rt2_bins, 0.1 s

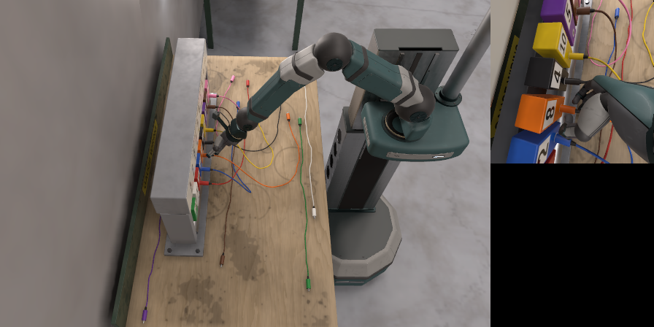R 75 -640 112, 50 -67 -54, -67 10 -74, 14, tips 18 26 107, 17 68 107, 6 43 73. Base. Camera 892 -505 1340, -54 0 -84, 0 100 0

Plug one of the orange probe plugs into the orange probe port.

0 125 133 132 127 129 127 215 128 128 128 128 128 128 128 128 128 128 128 128
